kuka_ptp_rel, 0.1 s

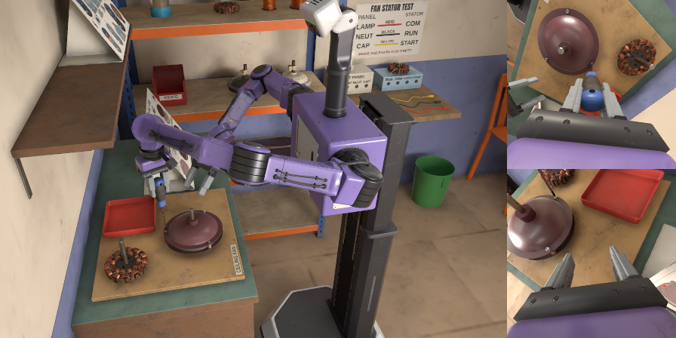R joints 93 82 64 133 41 37 23, 467 -204 87, 57 42 -71, 59 -81 0, 66. L joints 109 1 72 56 84 104 132, 580 -23 224, 0 -1 -100, 92 40 0, 33. Torso joints 736. Base. Camera 510 1072 988, -17 -82 -55, -98 21 -1

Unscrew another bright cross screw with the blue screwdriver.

R: PTP_REL {A1 -0.01, A2 -0.10, A3 0.00, A4 -0.09, A5 0.03, A6 -0.02, A7 0.02}
L: PTP_REL {A1 0.13, A2 0.02, A3 -0.21, A4 -0.05, A5 0.27, A6 0.12, A7 -13.18}
L: GRIP(0.0)
